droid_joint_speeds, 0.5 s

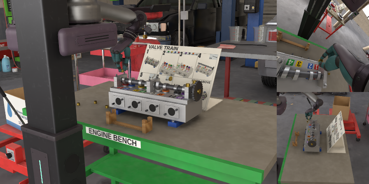R joints -59 94 -73 99 -100 -107 -27, 382 91 205, 0 0 -100, -96 26 0, 2, tips 15 34 125, 16 58 126, 7 45 62, -10 42 56, -22 42 51. Torso joints 916. Base. Camera -735 -825 499, 77 57 -27, 59 -81 -3

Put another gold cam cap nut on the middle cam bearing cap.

[0.02, -0.10, 0.16, 0.16, -0.57, 1.03, -1.37, 1.00, 0.000, 0.000, 0.000, 0.000, 0.000, 0.000, 0.000, 0.000, 0.000, 0.000, 0.000, 0.000, 0.000, 0.000, 0.000, 0.000, 0.000, 0.000, 0.000]
